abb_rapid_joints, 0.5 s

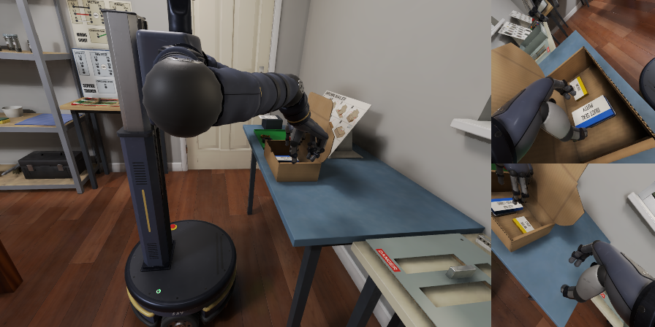R joints 83 86 -88 138 64 -57 39, 411 -270 915, 0 0 -100, 94 34 0, 46, tips 15 16 124, 23 78 125, 7 78 125, -10 40 66, -21 39 60. L joints 68 37 -80 98 93 -57 -36, 486 44 824, 0 -1 -100, -1 100 -1, 69, tips 15 -5 124, 24 -88 126, 6 -88 125, -10 -40 66, -21 -40 58. Torso joints 632. Base. Camera 148 -846 1182, 14 89 -44, 99 -13 6
T_ROB_R: MoveAbsJ [82.7,85.9,-87.7,137.9,63.8,-56.6,39.5], vmax, fine, tool0;
T_ROB_R: g_MoveTo 46.2;
T_ROB_R: Set_thumb [15.4,16.4,124.5];
T_ROB_R: Set_index [23.5,77.8,125.2];
T_ROB_R: Set_middle [6.6,77.6,124.9];
T_ROB_R: Set_ring [-9.6,40.0,65.8];
T_ROB_R: Set_little [-21.3,39.1,59.6];
T_ROB_L: MoveAbsJ [67.6,37.0,-79.9,98.1,92.8,-56.9,-36.3], vmax, fine, tool0;
T_ROB_L: g_MoveTo 68.9;
T_ROB_L: Set_thumb [14.5,-4.5,124.3];
T_ROB_L: Set_index [23.6,-88.5,125.5];
T_ROB_L: Set_middle [6.0,-88.5,125.1];
T_ROB_L: Set_ring [-9.9,-40.3,66.0];
T_ROB_L: Set_little [-21.2,-39.5,58.5];
Set_torso [631.9];
Set_base [0.0,0.0,0.0];

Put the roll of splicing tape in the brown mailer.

T_ROB_R: MoveAbsJ [82.7,86.0,-87.6,137.9,63.9,-56.6,39.4], vmax, fine, tool0;
T_ROB_R: g_MoveTo 46.5;
T_ROB_R: Set_index [23.5,78.2,125.2];
T_ROB_R: Set_middle [6.7,78.0,124.8];
T_ROB_R: Set_ring [-9.6,39.9,65.8];
T_ROB_R: Set_little [-21.1,39.2,59.5];
T_ROB_L: MoveAbsJ [70.7,46.1,-80.3,109.3,82.3,-53.5,-10.7], vmax, fine, tool0;
T_ROB_L: g_MoveTo 69.4;
T_ROB_L: Set_thumb [14.1,-3.8,124.3];
T_ROB_L: Set_index [23.7,-88.4,125.4];
T_ROB_L: Set_middle [6.0,-88.7,125.1];
T_ROB_L: Set_ring [-10.0,-40.4,65.6];
T_ROB_L: Set_little [-21.3,-39.5,59.5];
